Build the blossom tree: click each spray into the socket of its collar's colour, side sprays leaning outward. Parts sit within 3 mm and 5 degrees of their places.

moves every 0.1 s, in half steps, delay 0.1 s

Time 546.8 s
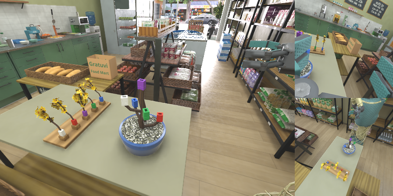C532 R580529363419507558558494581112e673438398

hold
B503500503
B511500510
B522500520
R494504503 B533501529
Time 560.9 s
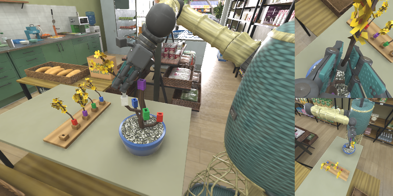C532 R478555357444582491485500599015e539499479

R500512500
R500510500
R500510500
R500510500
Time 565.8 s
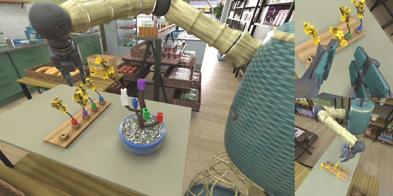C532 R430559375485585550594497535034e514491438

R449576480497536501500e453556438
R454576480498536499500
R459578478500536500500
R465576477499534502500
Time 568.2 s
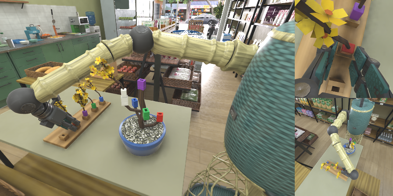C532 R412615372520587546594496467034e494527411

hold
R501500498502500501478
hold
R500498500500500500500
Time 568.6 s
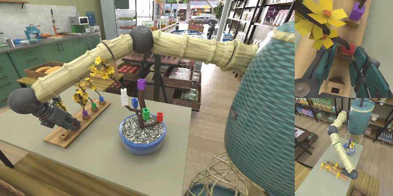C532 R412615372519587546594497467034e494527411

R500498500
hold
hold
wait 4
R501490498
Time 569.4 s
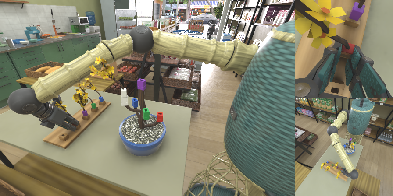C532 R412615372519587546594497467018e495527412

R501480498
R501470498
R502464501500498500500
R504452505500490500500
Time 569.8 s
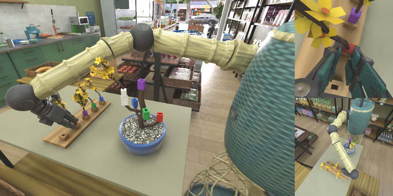C532 R412611372519587546594497467018e495525412

R508440507500482500500
R513438510500472500500
R515440514500466500500
R518444517500462500500
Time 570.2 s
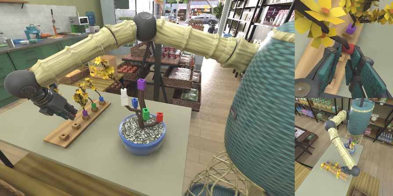C532 R414598373511587549599497484018e498515416

R519446518500462500500
R525448517500462500500
R528448516500462500500
R527448518500462500500
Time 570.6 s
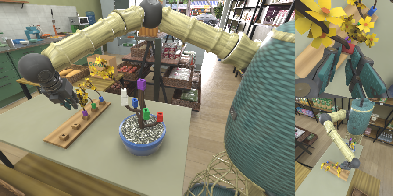C532 R419587377496586550599497513018e504503427

R528450519500462500500
R532452516498462499500
R534454517499462497500
R535456516500462500500e543472560
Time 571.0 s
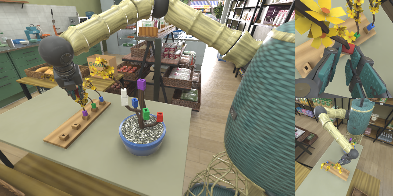C532 R425576381481587546591498542018e513493439

R538458515500462500500e545478561
R539460513500462500500
R541464513500462500500
R542464511500464500500
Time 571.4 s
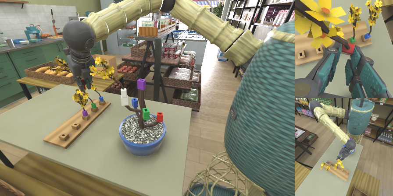C532 R434567385468586539575498567018e523487452

R543468509498464499500
R543472509498462499500
R544478507500462500500
R546480504500462500500
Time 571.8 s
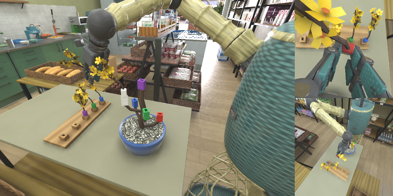C532 R443560387458587528553498585018e535484465

R547482502500462500500
R548486501498462499500
R549488499499462497500
R550492497499462497500
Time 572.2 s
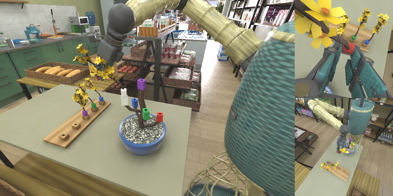C532 R454557387452586514526498597018e546485477

R551496495500462500500e544526551
R551498495500462500500
R551502493498460499500
R552506491498462499500
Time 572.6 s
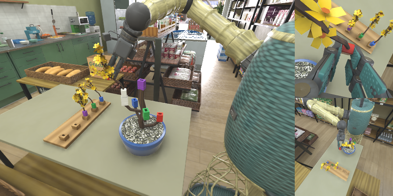C532 R465555387450586500497498600018e556489487

R553508489498462499500
R553510489498462499500
R553514489498462499500
R552516486501460498500
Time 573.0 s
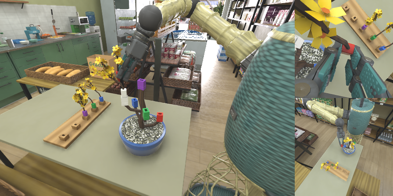C532 R477557384452586485468499595018e564495496

R553518485501460498500
R550520485498462499500
R550520485498462499500
R550522485498462499500e517538522
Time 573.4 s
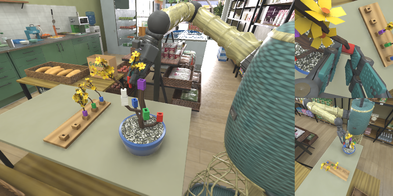C532 R488562381459586471442499581018e571501502

R547524483500462500500e512538519
R547524483501462498500
R545524482499462497500
R543524486498462499500
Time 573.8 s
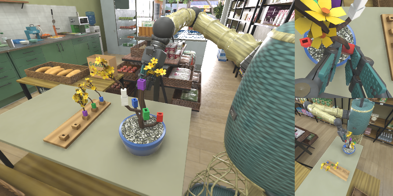C532 R499566378469587461421499561018e574508506

R540524487498460499500
R539522486501460498500
R536522486501462498500
R533520487500464500500
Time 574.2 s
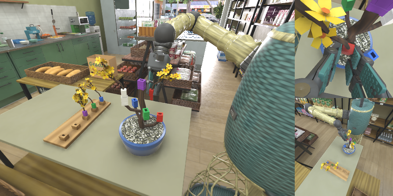C532 R508572375482587453406500535018e575514508

R529518489498468499500
R526516492499474497500
R518514492501482498500
R510506494500490500500
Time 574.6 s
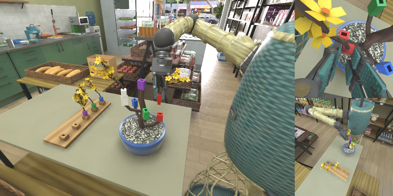C532 R514576373494587450401500513018e574518508

hold
hold
hold
hold
hold
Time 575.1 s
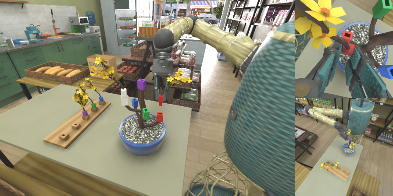C532 R515576373495586450401500511018e573519508

R501502498
R499502497
hold
hold
hold
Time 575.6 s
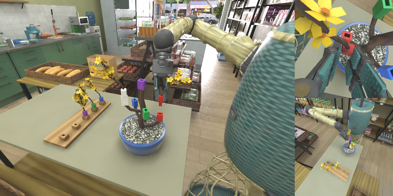C532 R515576373495586450401500511018e573519508

R499500486
R498500468
R496502459502500501500e457492479
R495504460e458492477
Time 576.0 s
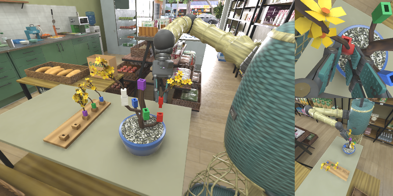C532 R514576368495587450401500511018e569517507

R497506470
R498508483
R501508491
R499504497
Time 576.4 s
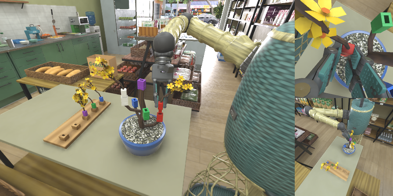C532 R514578363495587451401500511018e562516503

R500502500
hold
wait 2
R500502500
R500506500
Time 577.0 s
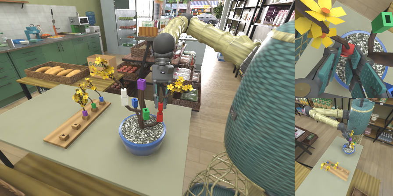C532 R514579363494587450401500511018e562516502

R499510497
R500512500
R500512500
R500510500
